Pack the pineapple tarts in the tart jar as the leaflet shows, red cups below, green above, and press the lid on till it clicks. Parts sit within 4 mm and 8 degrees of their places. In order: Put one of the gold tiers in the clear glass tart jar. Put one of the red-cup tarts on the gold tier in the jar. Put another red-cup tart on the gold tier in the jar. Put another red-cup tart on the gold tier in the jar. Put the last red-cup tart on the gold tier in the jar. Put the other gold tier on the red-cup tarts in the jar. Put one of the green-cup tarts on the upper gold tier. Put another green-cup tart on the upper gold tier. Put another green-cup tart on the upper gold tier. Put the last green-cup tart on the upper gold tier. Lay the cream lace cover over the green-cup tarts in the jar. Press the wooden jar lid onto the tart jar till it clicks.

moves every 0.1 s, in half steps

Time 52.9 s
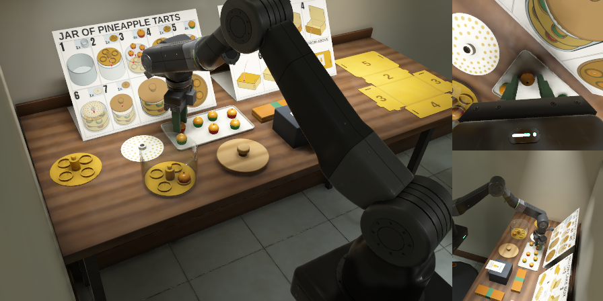C539 R473679497500600499528501596040e516570431

hold
hold
hold
hold
R503498499500500500492
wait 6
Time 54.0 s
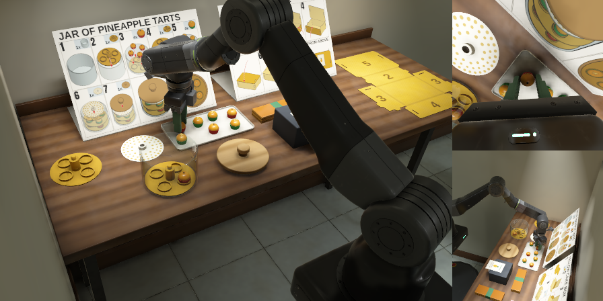C539 R473679497500600499528500596032e516570431

hold
hold
hold
hold
R501498498500500500497
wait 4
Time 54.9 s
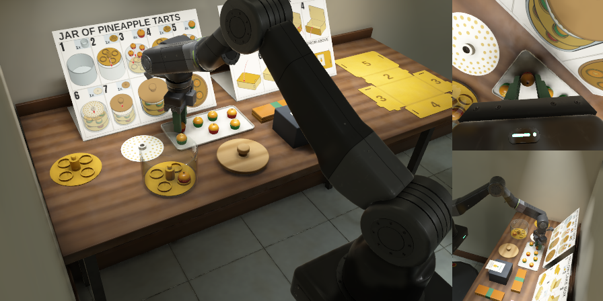C539 R473679497500600499528501596030e516570431

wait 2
R501476498
R500450494
R496426472
R492418451
R488422430
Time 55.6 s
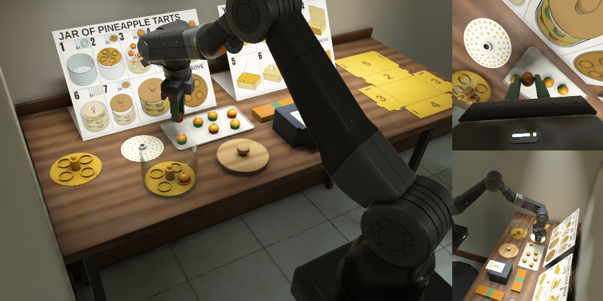C539 R471665491500600500527500596030e518561425

R485436418500500500500
R480448407
R480456403500500500500
R479466400
R480476398
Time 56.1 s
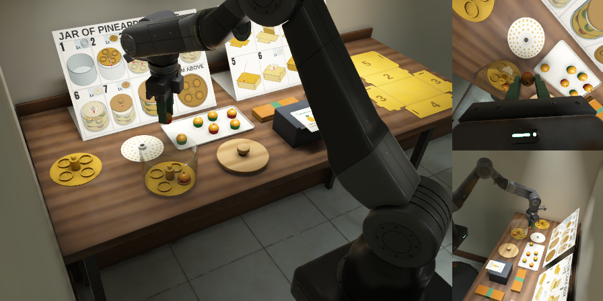C539 R466652467500600500528500596030e521547408

R480486403
R483496412
R489508439
R497514466
R501510487
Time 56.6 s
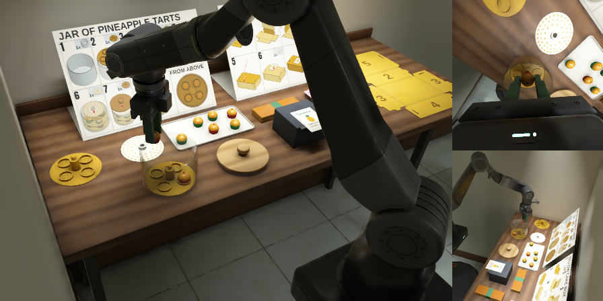C539 R462652447500600500528500596030e521543397

hold
R503496499
hold
hold
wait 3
R504498500
